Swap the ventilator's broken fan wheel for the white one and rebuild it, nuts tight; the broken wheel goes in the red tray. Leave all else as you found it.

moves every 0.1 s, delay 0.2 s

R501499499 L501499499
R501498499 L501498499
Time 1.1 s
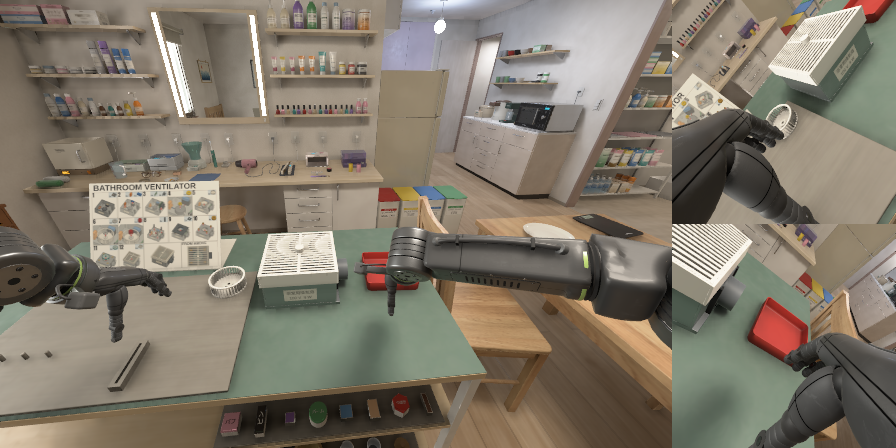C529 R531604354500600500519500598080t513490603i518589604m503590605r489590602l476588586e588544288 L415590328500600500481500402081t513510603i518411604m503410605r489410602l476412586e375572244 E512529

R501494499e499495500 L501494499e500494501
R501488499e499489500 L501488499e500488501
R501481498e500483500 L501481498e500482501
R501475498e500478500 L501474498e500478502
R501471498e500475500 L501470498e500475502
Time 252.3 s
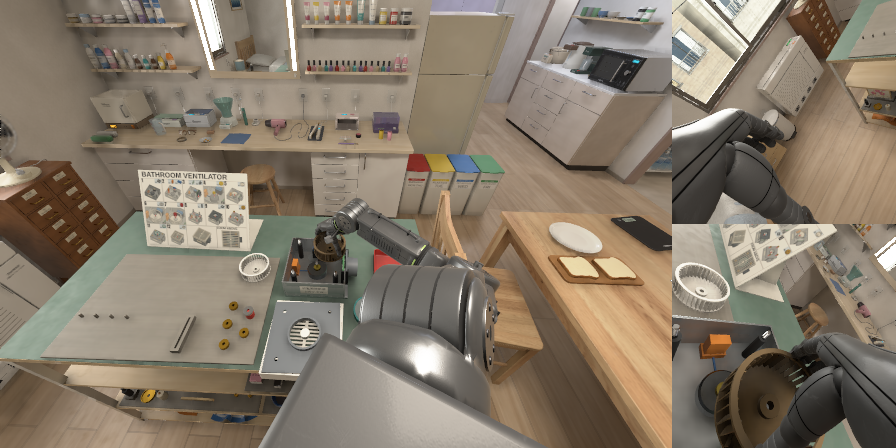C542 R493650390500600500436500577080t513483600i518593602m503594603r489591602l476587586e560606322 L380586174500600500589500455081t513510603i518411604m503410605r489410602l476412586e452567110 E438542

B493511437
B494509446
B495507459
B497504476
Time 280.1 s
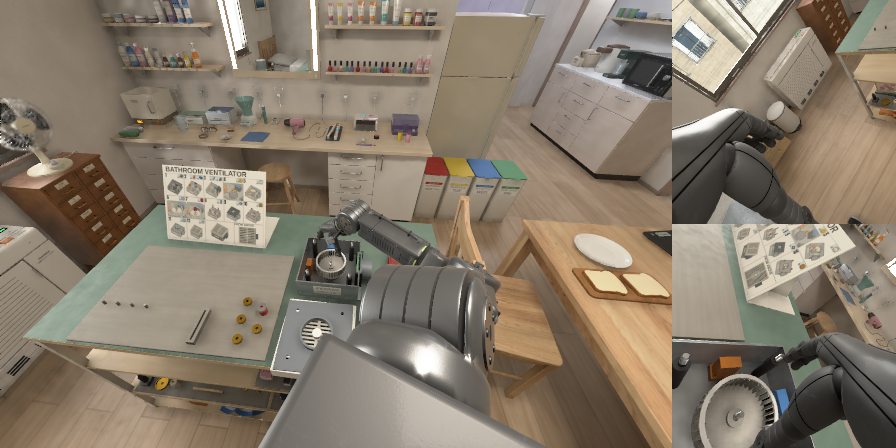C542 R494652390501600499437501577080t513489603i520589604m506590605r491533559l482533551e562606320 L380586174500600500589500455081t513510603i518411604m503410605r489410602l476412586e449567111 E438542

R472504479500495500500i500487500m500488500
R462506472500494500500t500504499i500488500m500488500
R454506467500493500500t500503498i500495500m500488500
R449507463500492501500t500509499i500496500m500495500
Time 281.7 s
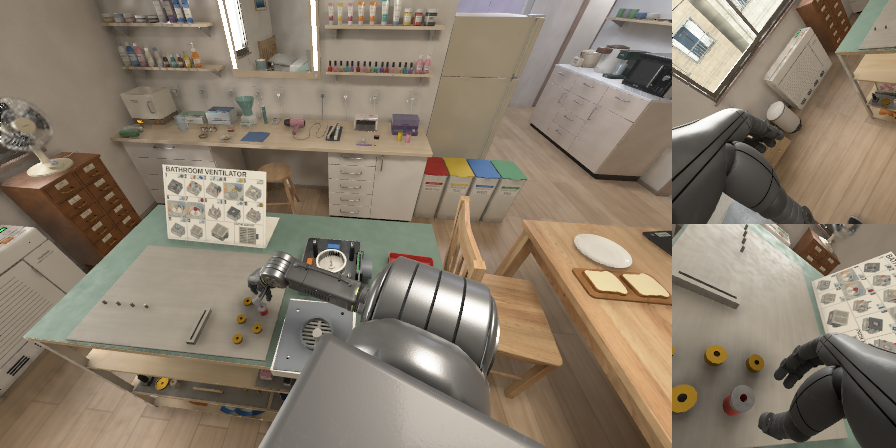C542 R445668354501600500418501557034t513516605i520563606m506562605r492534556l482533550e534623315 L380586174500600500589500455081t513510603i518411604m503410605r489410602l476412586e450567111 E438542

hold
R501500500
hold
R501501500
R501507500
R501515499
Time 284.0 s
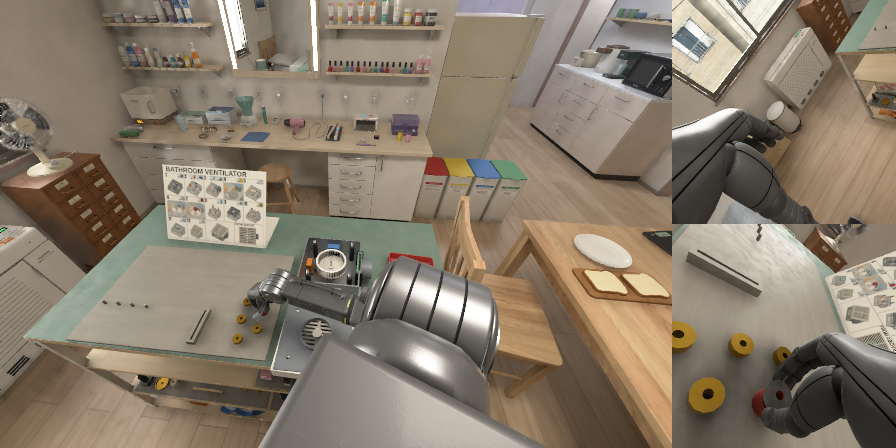C542 R443681352500600500417500556024t513521605i520558605m506558605r492534556l482533550e531625312 L380586174500600500589500455081t513510603i518411604m503410605r489410602l476412586e450567111 E438542

Rt502520494i499494498m500492497l501500498
R501496500t501514497i499495499m500494498l501500498
R501490500t501514497i499494499m499492498r500500498l501500498
R502482501i499493498r500500498
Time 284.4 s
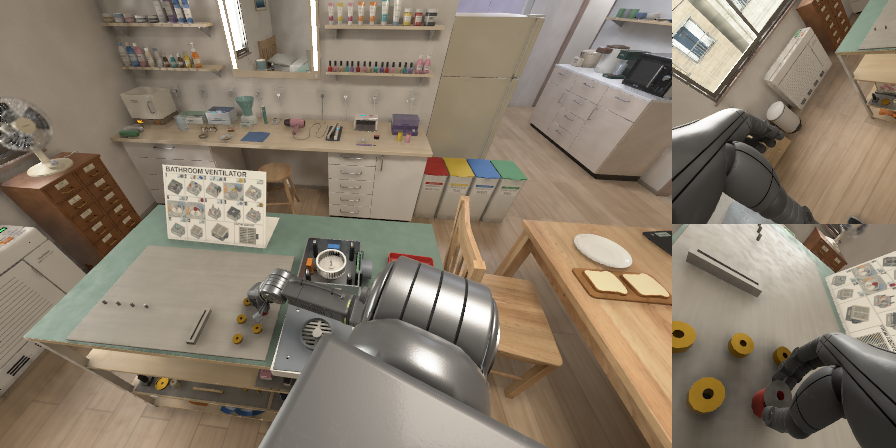C542 R443681352500600500417500556021t513523604i520557605m505558605r492534553l482533549e531625312 L380586174500600500589500455081t513510603i518411604m503410605r489410602l476412586e450567111 E438542

R504476502t501514496m500491497r500500498l500500498
R509470506500501500500r500500498l500500498
R518466512500502500500t501515495r500500498
R528462520500503500500t501517494i499493498r500500498l500501498
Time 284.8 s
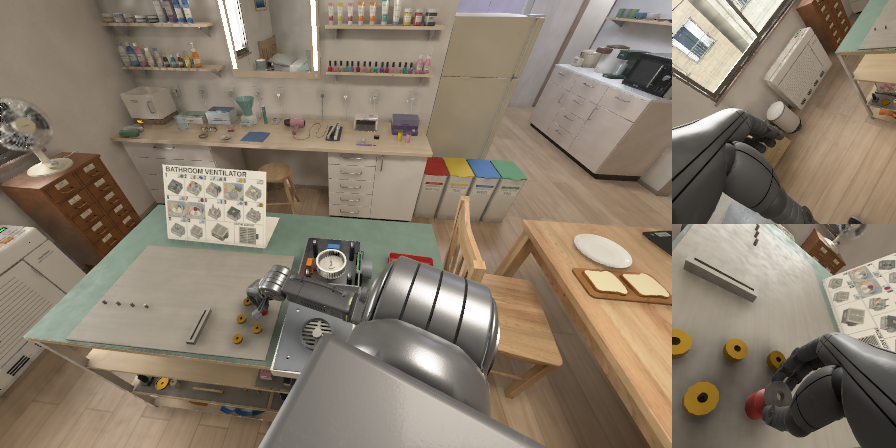C542 R443676353500600500417500556021t513523604i520556605m505557605r492534551l482533546e533624313 L380586174500600500589500455081t513510603i518411604m503410605r489410602l476412586e450567111 E438542

R537460526499504500500t502519494i499492498m499490496r500501498
R543464531499505500500i499491498
R548471534500506500500t502519494l500501499
R551481536500506500500r500501499
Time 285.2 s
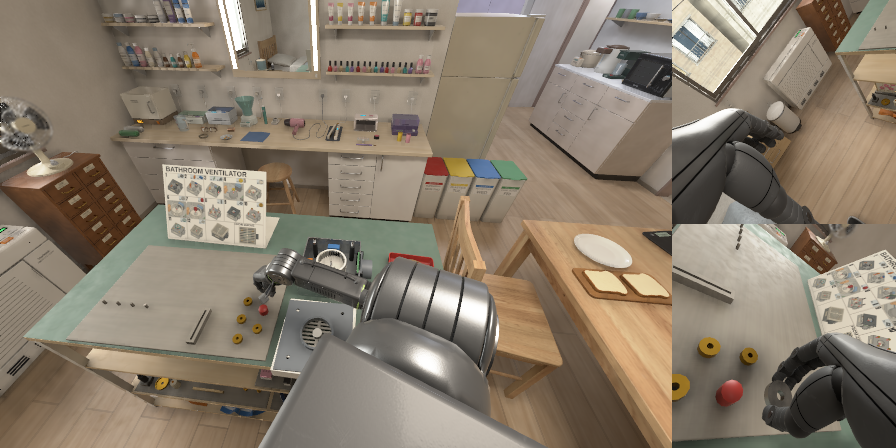C542 R450665358500600500419500558021t513523604i520556605m505557605r492534549l482534544e539620317 L380586174500600500589500454081t513510603i518411604m503410605r489410602l476412586e450567111 E438542

R554489538500506500500
R555495538500506500500
R555498539500505500500
R556499539500506499500r499501499
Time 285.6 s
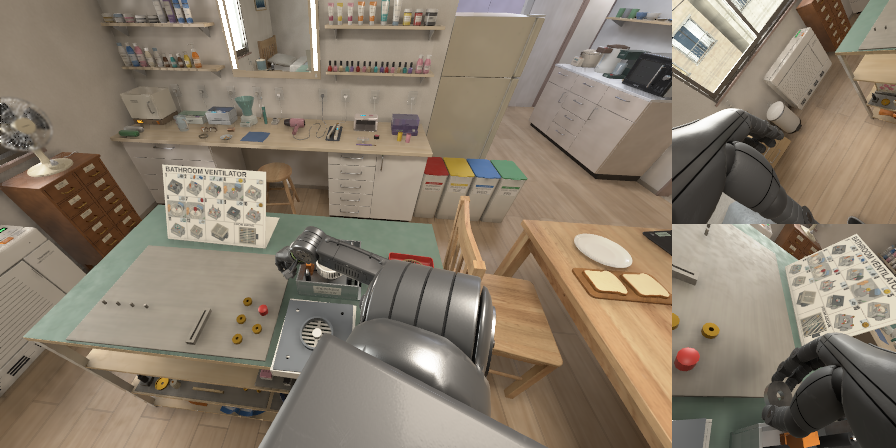C542 R466658369500600500423500564021t513523604i520556605m505557605r492535548l482535543e551613320 L380586174500600500589500455081t513510603i518411604m503410605r489410602l476412586e450567111 E438542

R555500539500506500500
R550505535501506500500
R541514528501505500500
R529520520501505499500
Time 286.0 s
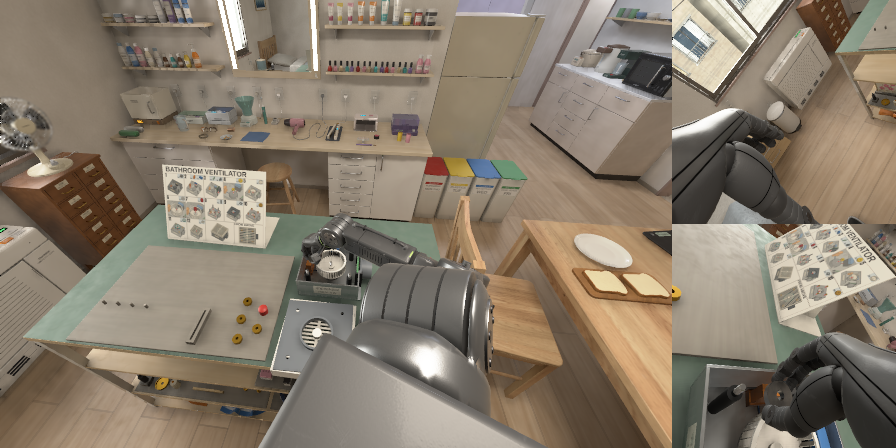C542 R486658384499600499428500569021t513523604i520556605m505557605r491536547l482535543e561606321 L380586174500600500589500454081t513510603i518411604m503410605r489410602l476412586e449567111 E438542

R517522511
R508518505
R503511501
R501505500500501500500
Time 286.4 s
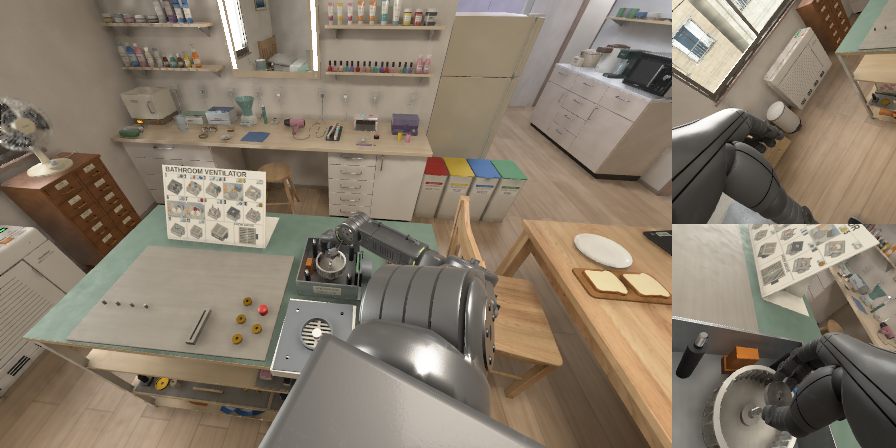C542 R494663390500600500431500572021t513523604i520556605m505557605r491536547l482535543e561606321 L380586174500600500589500455081t513510603i518411604m503410605r489410602l476412586e449567111 E438542

hold
hold
hold
hold
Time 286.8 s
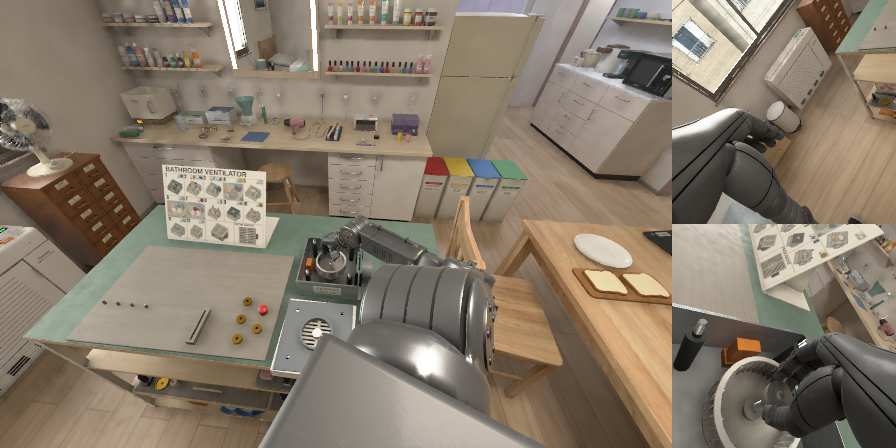C542 R495666391500600500432500573021t513523604i520556605m505557605r491536547l482535543e561607321 L380586174500600500589500455081t513510603i518411604m503410605r489410602l476412586e449567111 E438542

hold
R500499499t500519493
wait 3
R501505499
R501511499
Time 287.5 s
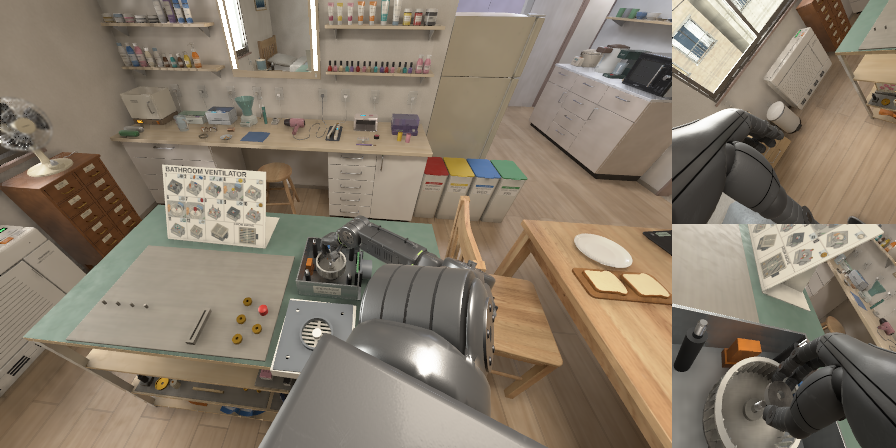C542 R495666391500600500432500573021t513523604i520556605m505557605r491536547l482535543e561607321 L380586174500600500589500455081t513510603i518411604m503410605r489410602l476412586e449567111 E438542

R500514499
R500514499
R500511499
R501508499
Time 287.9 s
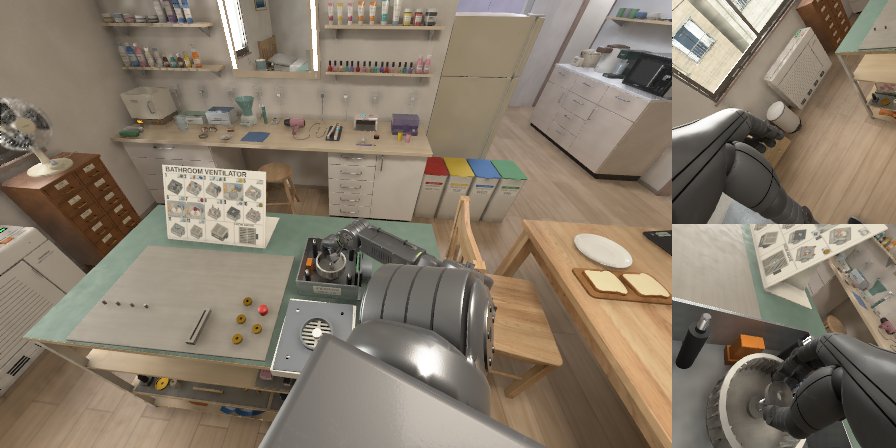C542 R495669390500600499432500573021t513523604i520556605m505557605r491536547l482535543e560608320 L380586174500600500589500455081t513510603i518411604m503410605r489410602l476412586e449567111 E438542

R501506499
R501505500
R501504500
Rt502518494i498491497m500489496
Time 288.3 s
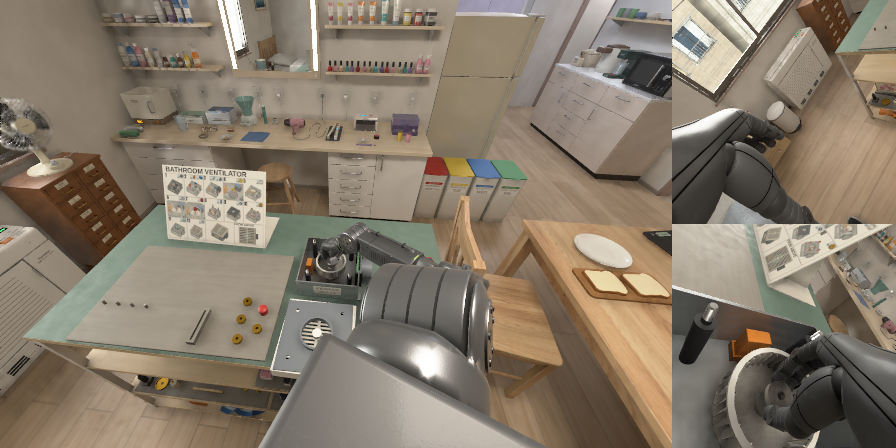C542 R495672390500600499432500573021t513523604i520556605m505557605r491536547l482535543e558609320 L380586174500600500589500455081t513510603i518411604m503410605r489410602l476412586e449567111 E438542

hold
hold
R500505500
R500509500
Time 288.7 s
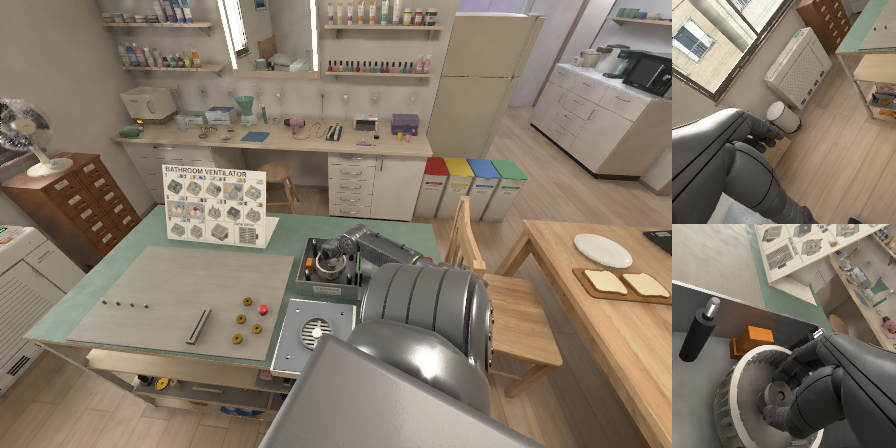C542 R495673390500600500432500573021t513523604i520556605m505557605r491536547l482535543e558609320 L380586174500600500589500455081t513510603i518411604m503410605r489410602l476412586e449567111 E438542

R500511499
R501510499
hold
hold
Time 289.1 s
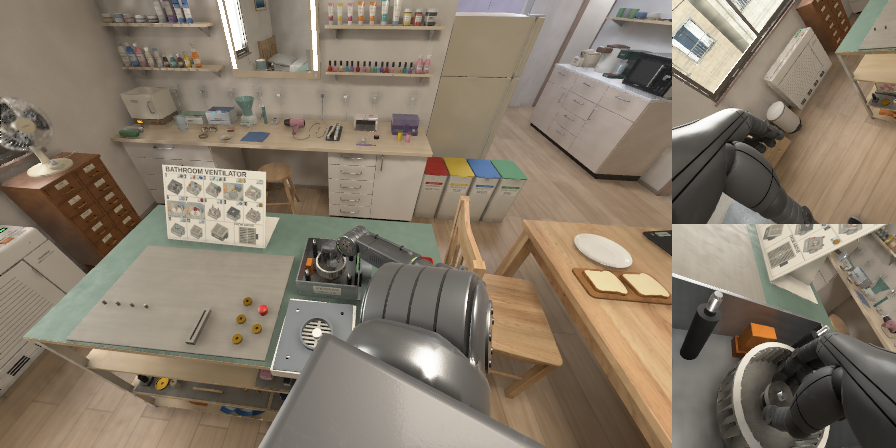C542 R495675390500600500432500573021t513523604i519556605m505557605r491536547l482535543e557610320 L380586174500600500589500455081t513510603i518411604m503410605r489410602l476412586e449567111 E438542

hold
Rt501514496i499493498m500492497
Rt500505499i500498499m500497499
Rt500499500i500501500m500501500
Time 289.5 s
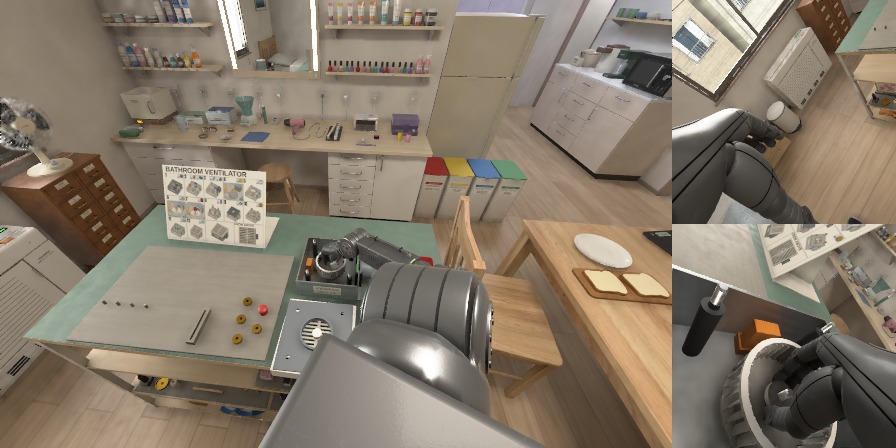C542 R495677390500600500432500573021t513523604i519556605m505557605r491536547l482535543e557610320 L380586174500600500589500455081t513510603i518411604m503410605r489410602l476412586e449567111 E438542

Rt500499500i500501500
Rt500499500i500502500m500502500
Rt500498500i500502500m500502500
Rt500495500i500505500m500505500r500499501l500500501
Rt500494500m500506500r500498503l500499503
Rt500493500r500499505
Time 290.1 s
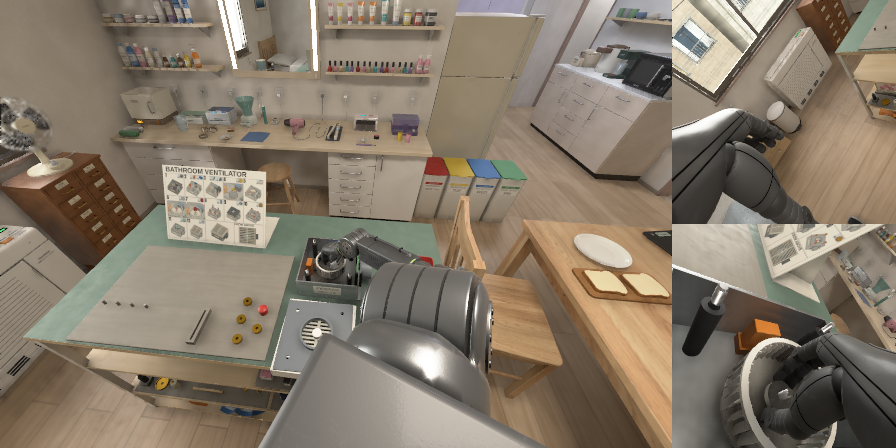C542 R495677390500600500432500573026t513521604i520559605m505559605r491536547l482535543e557610320 L380586174500600500589500455081t513510603i518411604m503410605r489410602l476412586e449567111 E438542

Rm501505500l501498503
Rt500495501r500500502l501499503
Rt500497501r500500502l501499502
hold
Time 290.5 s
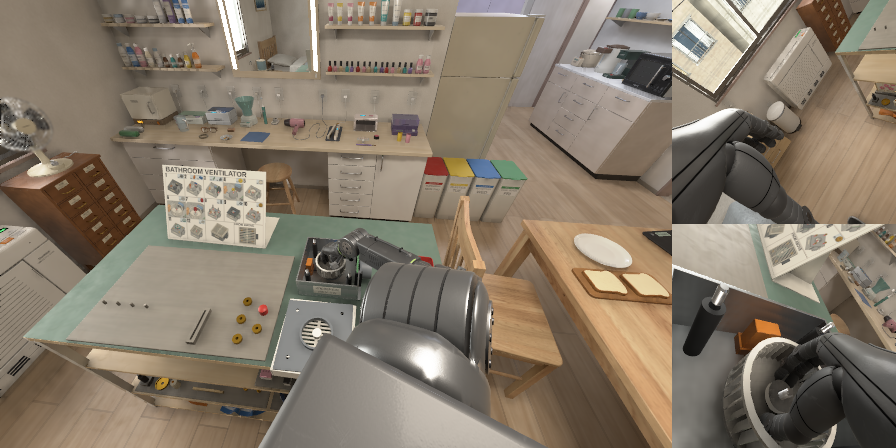C542 R495677390500600500432500573035t513515604i520563605m505563605r491534551l482533546e557610320 L380586174500600500589500455081t513510603i518411604m503410605r489410602l476412586e449567111 E438542

Rr500500502l500500502
Rt500499500m500502500r500500502
Rt500506499i500498500m500498500
Rt500511498i500496499m499496499r500500499l500501498
R500497501t500510499i500497500l501500499
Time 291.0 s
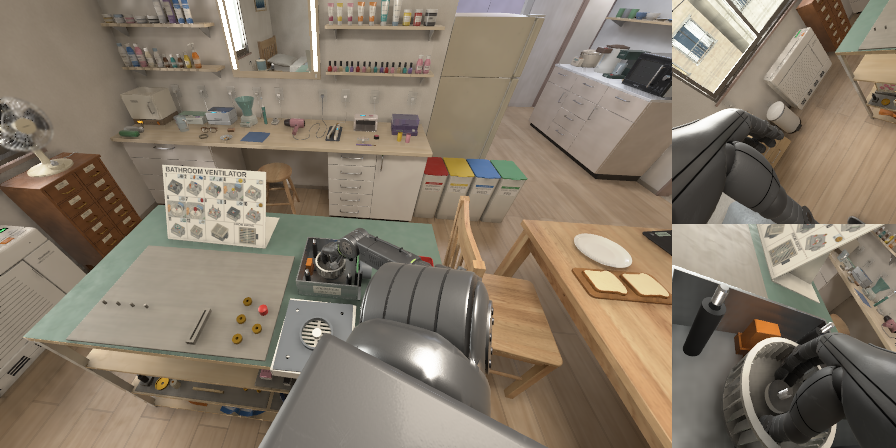C542 R495677390500600500432500573036t513514604i520563605m506563605r491534555l482533550e557610320 L380586174500600500589500455081t513510603i518411604m503410605r489410602l476412586e449567112 E438542

R500489500t500502500i500500501m499500500r500500499
R501480500t500494501i500503501m500503501r500500501l500500501
R501473499t500493501i500504500m501504501r500500502l500500501
R499466497l500500501
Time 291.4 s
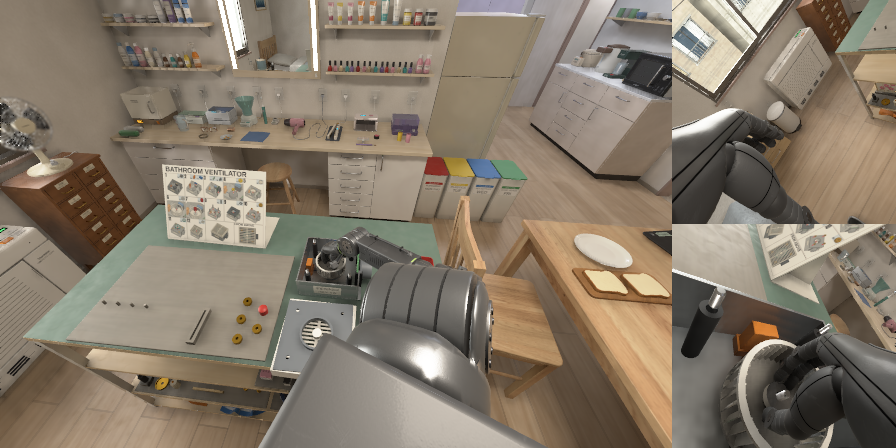C542 R495675390500600500432500573027t513521604i520561605m505561604r491534554l482533549e557610320 L380586174500600500589500455081t513510603i518411604m503410605r489410602l476412586e449567111 E438542

R494458495500499500500
R483459487500498500500
R468469477500496500500
R455482468500495500500
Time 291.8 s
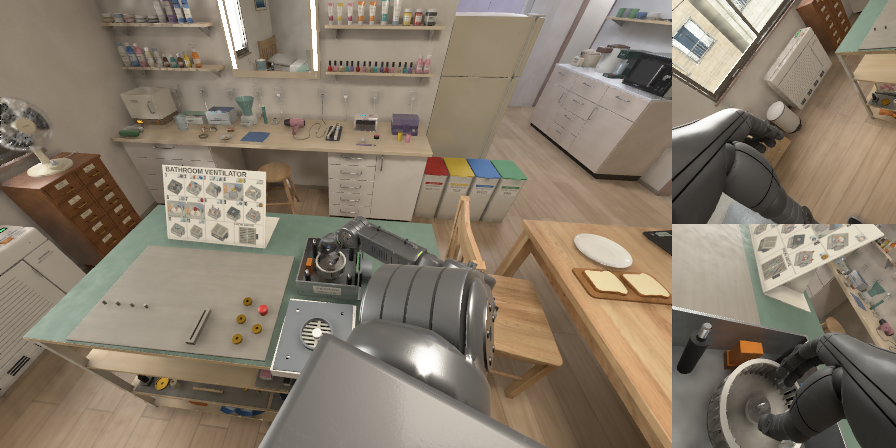C542 R494664389500600500431500573037t513515605i520564605m506564605r492534555l482533550e561607320 L380586174500600500589500455081t513510603i518411604m503410605r489410602l476412586e449567111 E438542

R447492463500494500500
R444497461500493500500
R443499460500493501500
R444501460500493501500
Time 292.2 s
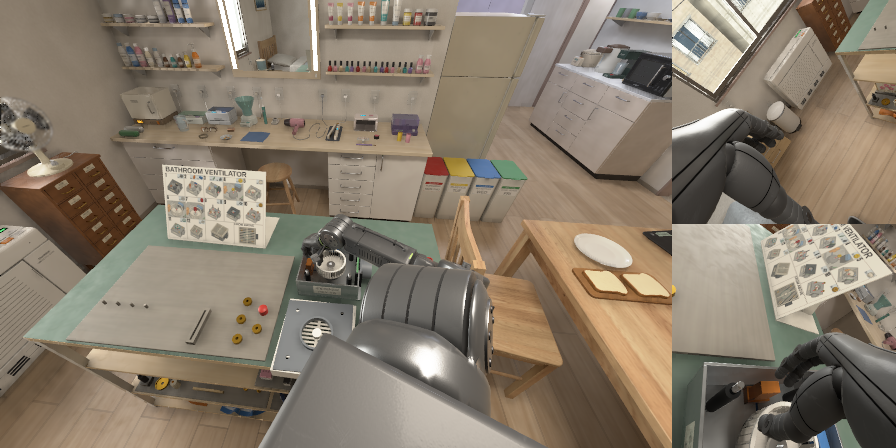C542 R477658378501600500427500568037t513515605i520564605m506564605r492534555l482533550e557609321 L380586174500600500589500455081t513510603i518411604m503410605r489410602l476412586e449567111 E438542

R445505460500493501500
R448514462500493500500
R451524465500493500500
R456532469499494501500
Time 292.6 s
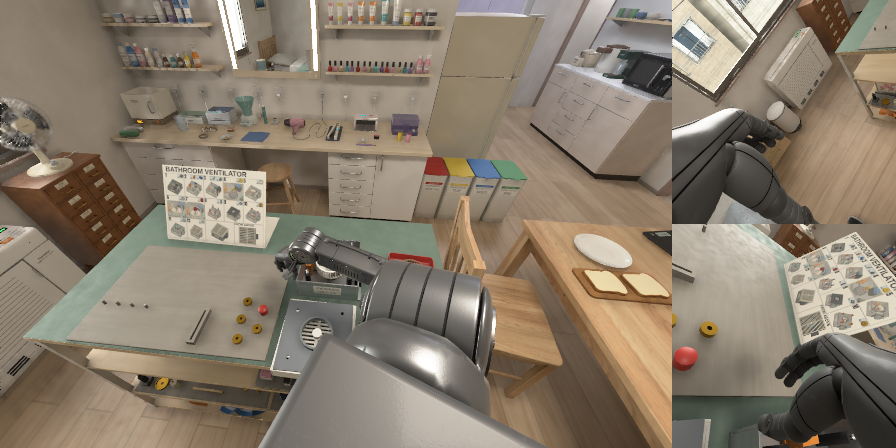C542 R461659366500600500422500563037t513515605i520564605m506564605r492534555l482533550e549614320 L380586174500600500589500455081t513510603i518411604m503410605r489410602l476412586e449567111 E438542

R462533473500494501500
R470529478500495501500
R478523483
R487515489
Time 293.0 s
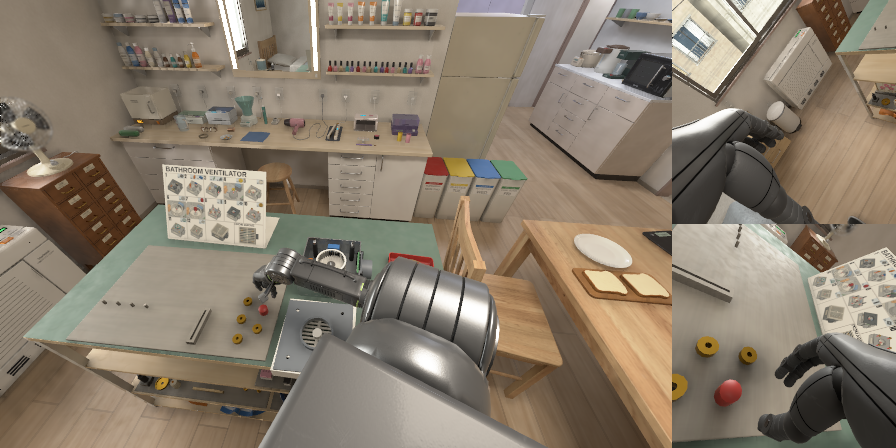C542 R447669356500600500418500558037t513515605i520564605m506564605r492534555l482533550e538621317 L380586174500600500589500455081t513510603i518411604m503410605r489410602l476412586e450567111 E438542

R494508494500499500500
hold
hold
hold
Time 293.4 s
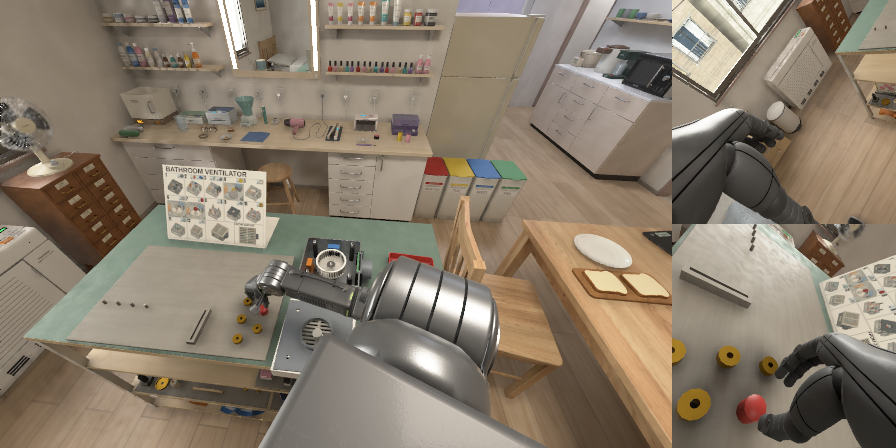C542 R443674353500600500417500556037t513515605i520564605m506564605r492534555l482533550e532623314 L380586174500600500589500455081t513510603i518411604m503410605r489410602l476412586e450567111 E438542

hold
hold
hold
R502500501
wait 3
R501507500
R501514499500500501500
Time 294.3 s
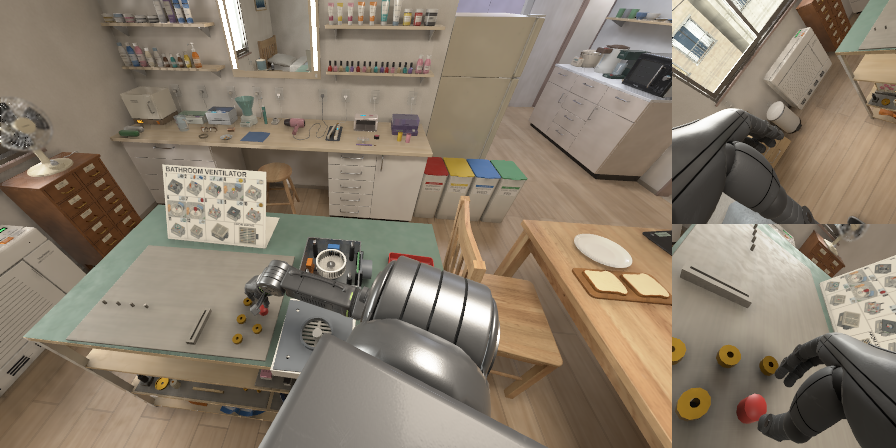C542 R443674353500600500417500556037t513515605i520564605m506564605r492534555l482533550e532623314 L380586174500600500589500455081t513510603i518411604m503410605r489410602l476412586e450567111 E438542

R502521498
R502524498
R502523499
R501519499
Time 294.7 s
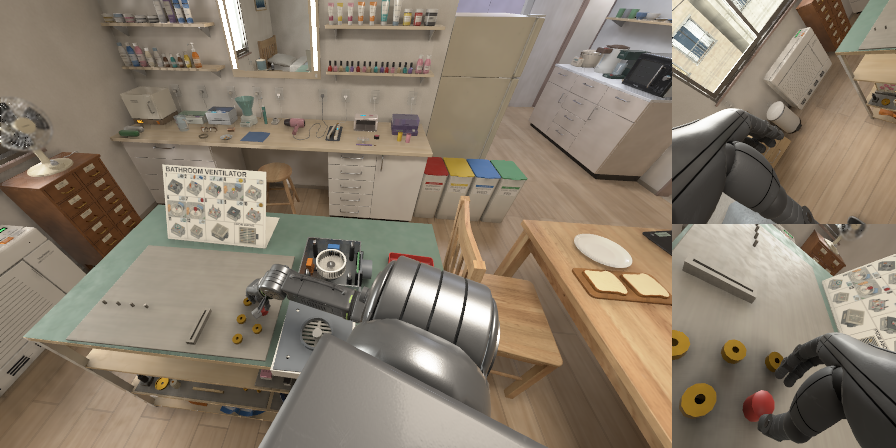C542 R443678353500600500417500556037t513515605i520564605m506564605r492534555l482533550e532624314 L380586174500600500589500455081t513510603i518411604m503410605r489410602l476412586e450567111 E438542

R501513500
hold
R501502500
hold
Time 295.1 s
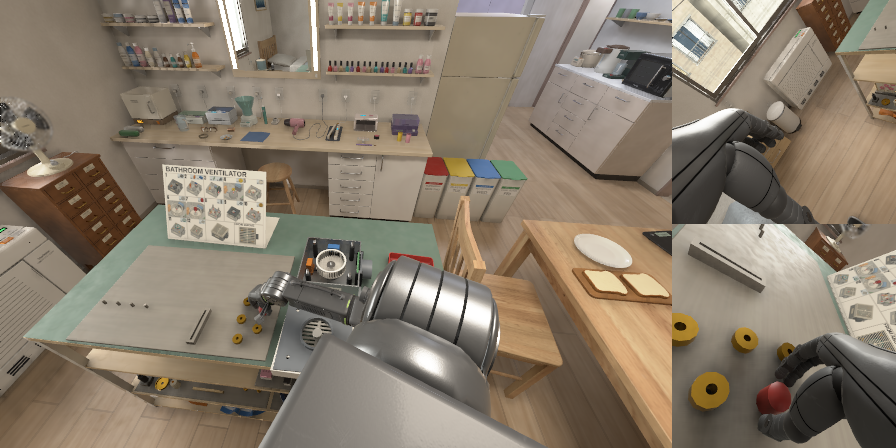C542 R443685352500600500417500556037t513515605i520564605m506564605r492534555l482533550e530625312 L380586174500600500589500455081t513510603i518411604m503410605r489410602l476412586e450567111 E438542

hold
Rt500506500i500496500m500495500
hold
Rt500506500i500495500m500495500
Rt500505500i500496500m500495500
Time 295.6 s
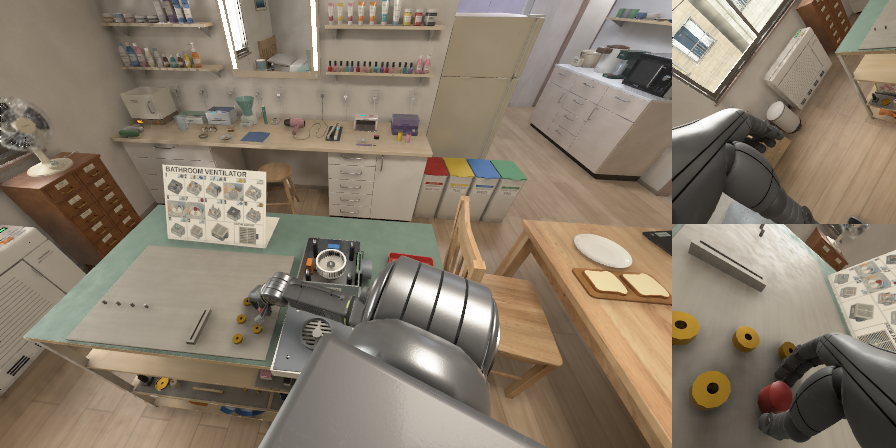C542 R443685352500600500417500556030t513518605i520561605m506560605r492534555l482533550e530625312 L380586174500600500589500455081t513510603i518411604m503410605r489410602l476412586e450567111 E438542

Rt500505500i500496500m500495500
Rt500505500i500496500m500495500
Rt500500499i500496500m500500499
Rt500506498i500498499m499497498
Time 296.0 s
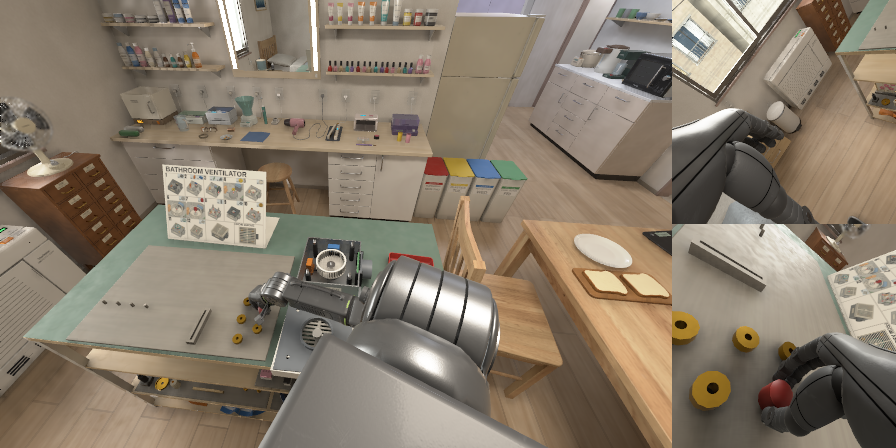C542 R443685352500600500417500556023t513522605i520557605m506557606r492534555l482533550e530625312 L380586174500600500589500455081t513510603i518411604m503410605r489410602l476412586e450567111 E438542

Rt501518494i499494498m499492497r500500498l500500498
Rt503528490i498489497m499487496l501500498
R501496500t502522493i499491498m500490497r500500498
R501490500t502520493i499490497m500489496r500500498l501501498
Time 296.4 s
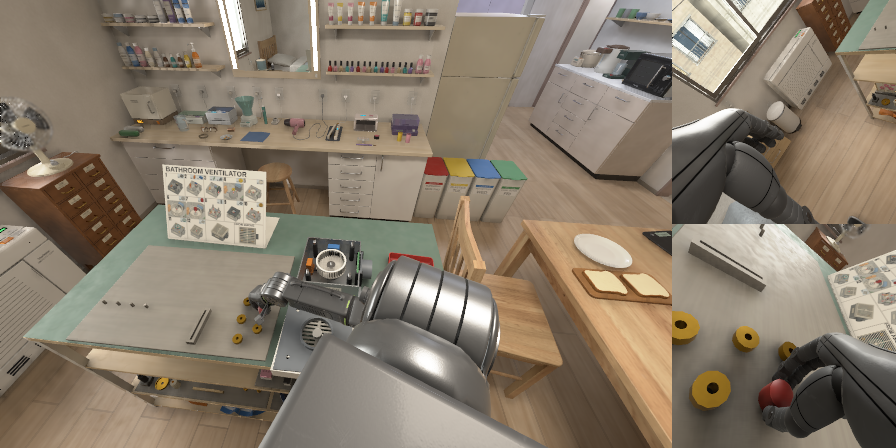C542 R443685352500600500417500556020t513523604i520557605m505556605r492534554l482533549e530625312 L380586174500600500589500455081t513510603i518411604m503410605r489410602l476412586e450567111 E438542

R502482502i499489496r500500498
R505474503500499500500t502521493r500500498l500500498
R511467508500498500500t502521492i498489497m499488495r500500498l500500498
R520460514500496500500t502522492r500500498
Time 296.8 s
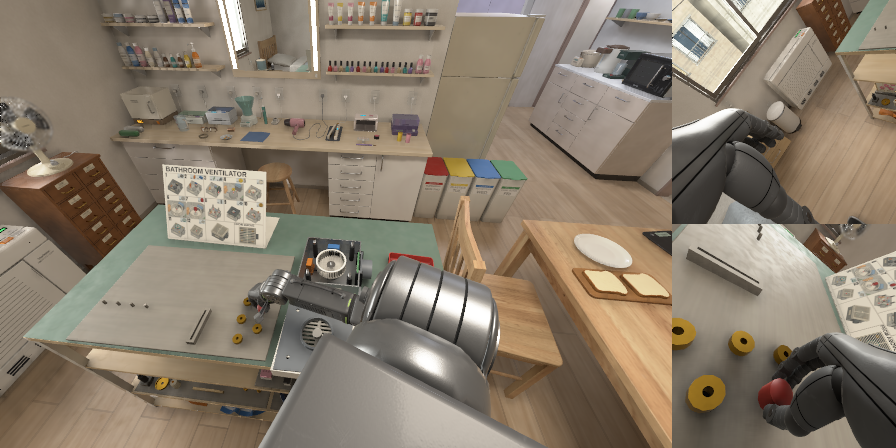C542 R443681353500600500417500556019t513524604i520557605m505556605r492534552l483534547e531625312 L380586174500600500589500455081t513510603i518411604m503410605r489410602l476412586e450567111 E438542

R528455520500495500500t502525490i498487496m500487494r500500498l500500498
R534453523499494500500t503527489i498485496m500486494r500500498
R539456527499493500500i498485495r500501498l500501498
R543463531500492500500e538465523
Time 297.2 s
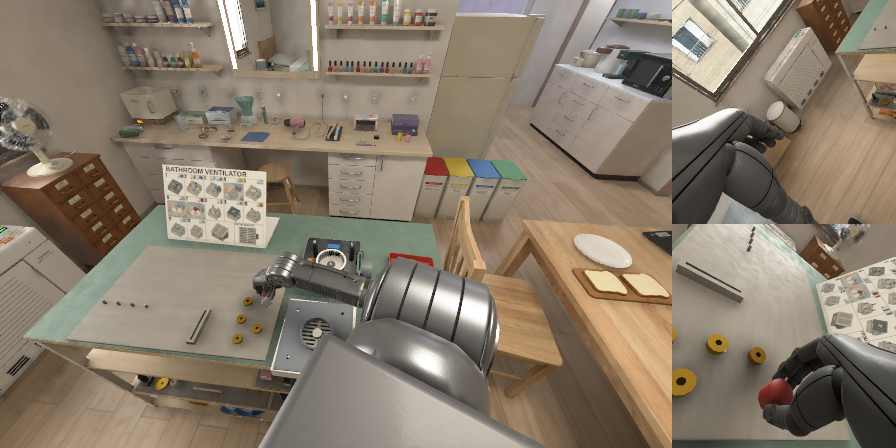C542 R449669357500600501415499552019t513524604i520557605m505556605r492534550l482533545e538620318 L380586174500600500589500454081t513510603i518411604m503410605r489410602l476412586e450567111 E438542

R548474534500492500500r500501499
R551485537500493500500
R554492538500493500500
R555497539500493500500
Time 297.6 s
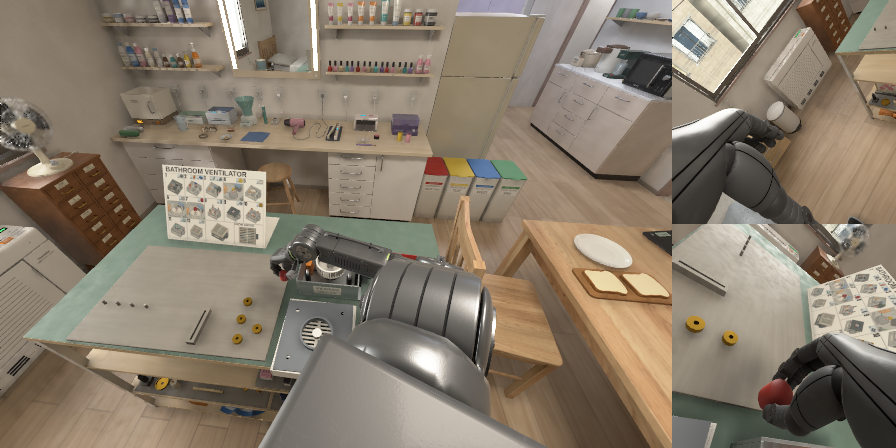C542 R465657369500600500410499544019t513524604i519556605m505555605r492535548l482534543e553607327 L380586174500600500589500454081t513510603i518411604m503410605r489410602l476412586e450567111 E438542

R555498539500493500500t502528488i499486495r500501499l500501500
R554499539500493500500e515481504
R550503536500494500500e508490502
R543509530500494499500e502498500
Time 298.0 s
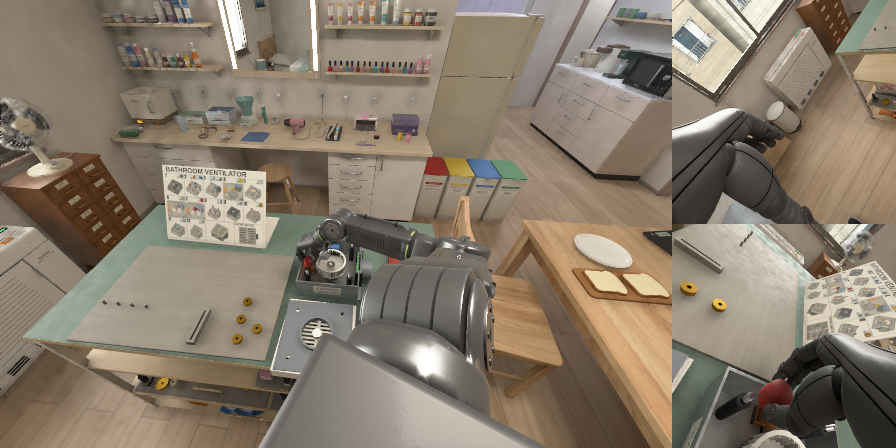C542 R483657382499600500407499536018t513524604i520556605m505555605r492536547l482535543e561597329 L380586174500600500589500454081t513510603i518411604m503410605r489410602l476412586e449567111 E438542

R532515522500495499500
R520517513500496499500
R510515506500497500500
R504509502
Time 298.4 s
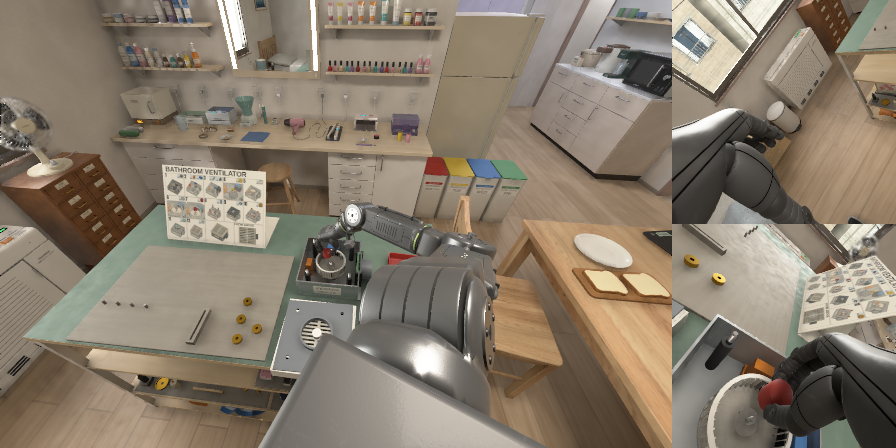C542 R493660390500600499405500531018t513524604i520556605m505555605r492536547l482535543e561597329 L380586174500600500589500455081t513510603i518411604m503410605r489410602l476412586e449567111 E438542

hold
hold
hold
hold
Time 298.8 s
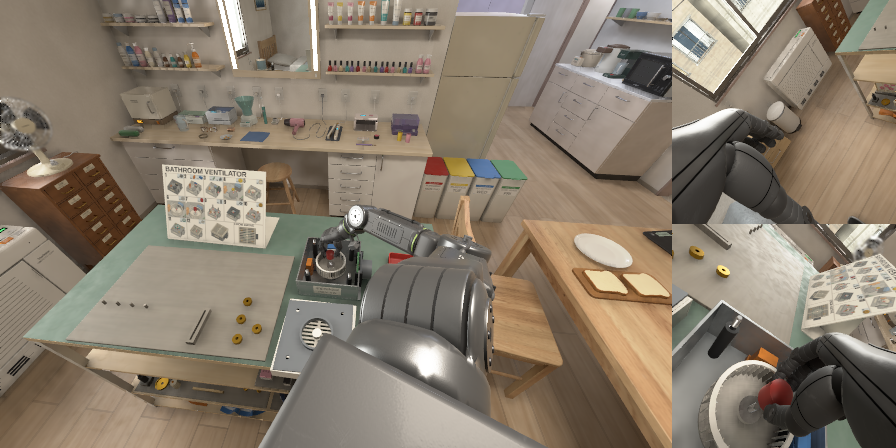C542 R495663391500600499404500529018t513524604i520556605m505555605r492536547l482535543e560599329 L380586174500600500589500455081t513510603i518411604m503410605r489410602l476412586e449567111 E438542

hold
R500500499
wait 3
R501505499501500500500
R502510499
R502514499
R501514500
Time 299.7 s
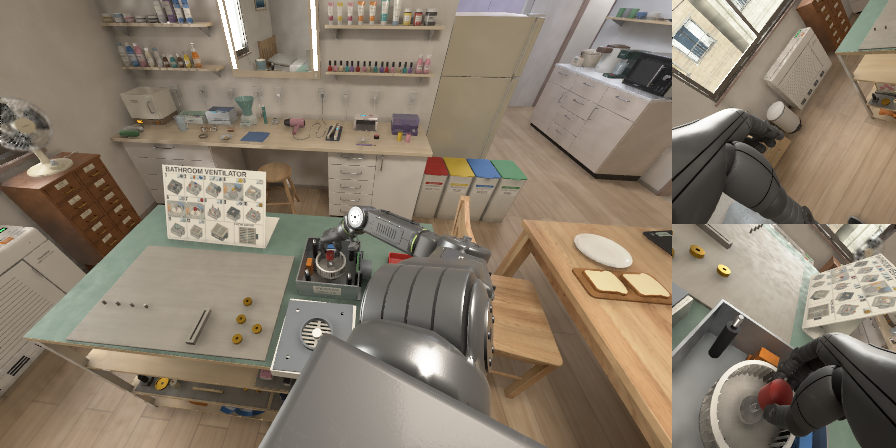C542 R495664391500600500404500529018t513524604i520556605m505555605r492536547l482535543e559599329 L380586174500600500589500455081t513510603i518411604m503410605r489410602l476412586e449567111 E438542

R500511500
R501508500
R501506499
R501506499
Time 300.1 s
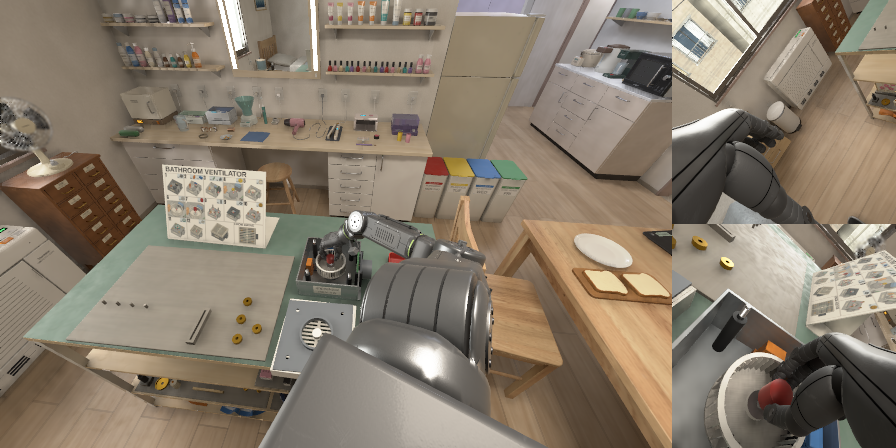C542 R495668391500600500404500529018t513524604i520556605m505555605r492536547l482535543e557601328 L380586174500600500589500455081t513510603i518411604m503410605r489410602l476412586e449567111 E438542

hold
hold
hold
hold
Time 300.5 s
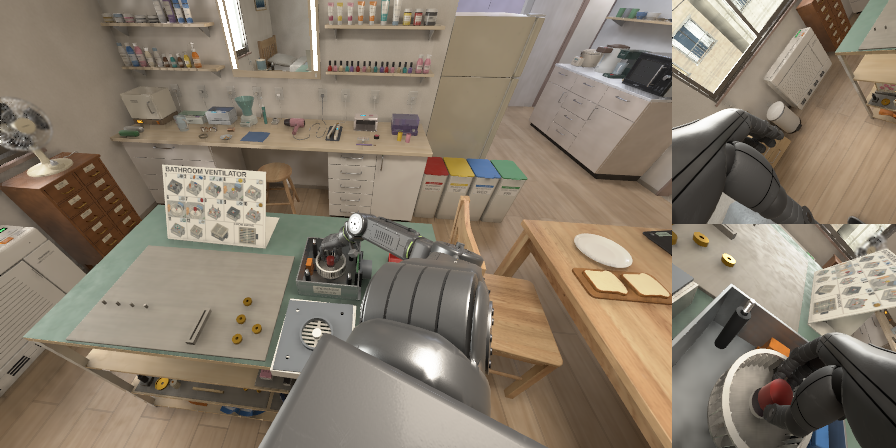C542 R495670391500600500404500529018t512524604i520556605m505555605r492536547l482535543e557602328 L380586174500600500589500455081t513510603i518411604m503410605r489410602l476412586e449567111 E438542

R500501499
R500502499
R501503499
R501504500500501500500
R501503500500508499500
R500502500500518499500
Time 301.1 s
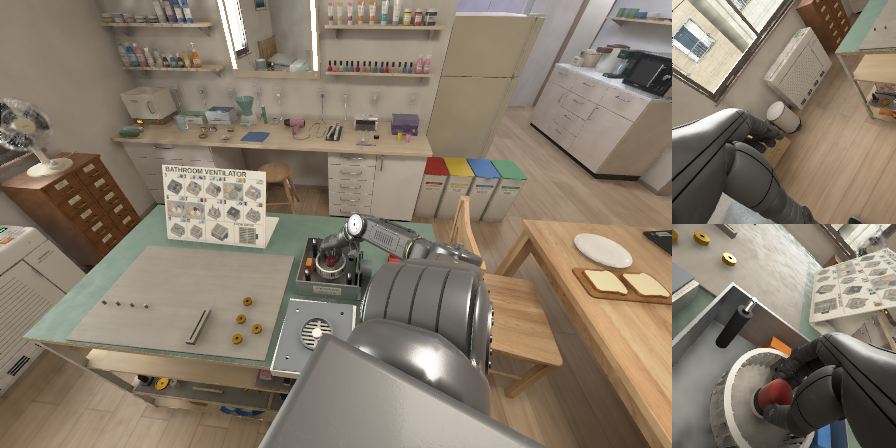C542 R495671391500600500404500529018t512524604i520556605m505555605r492536547l482535543e556603328 L380586174500600500589500455081t513510603i518411604m503410605r489410602l476412586e449567111 E438542

R500501499500534499500
R500501498500548500500
R500500498500558501500e497533465
R500500499501560501500
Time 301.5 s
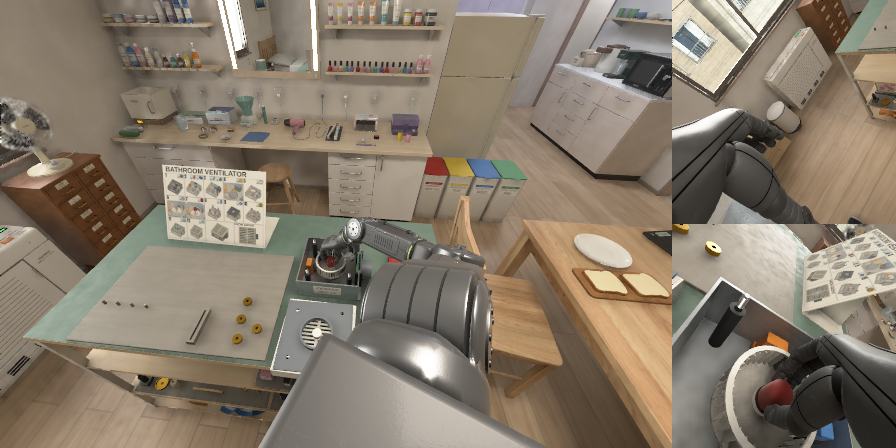C542 R495672391502600500414502551018t511524604i520556605m505555605r492536547l482535543e559603326 L380586174500600500589500455081t513510603i518411604m503410605r489410602l476412586e449567111 E438542

R500500500502546501500
Rt507527489i497486495
R501500500501511500500
hold
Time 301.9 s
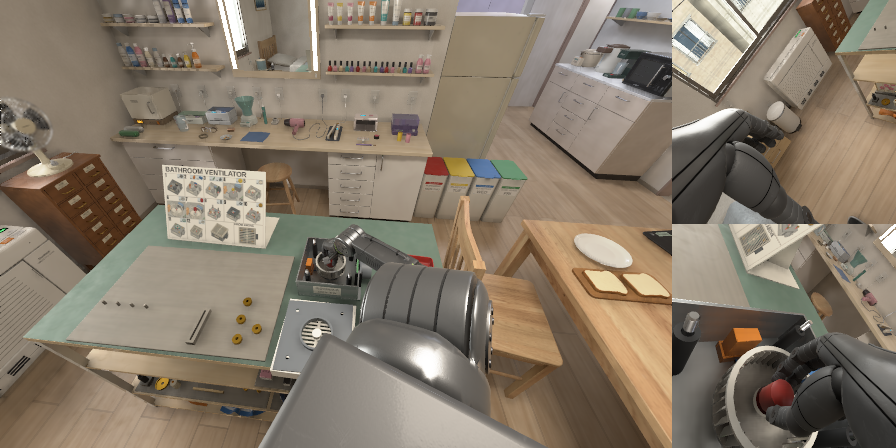C542 R495672390500600499452501588018t510524604i520555605m505556605r492536547l482535543e556614316 L380586174500600500589500455081t513510603i518411604m503410605r489410602l476412586e449567111 E438542

hold
hold
R500499500t502515496i499493498m500493498
R500498501t499500500i500499500m500500501
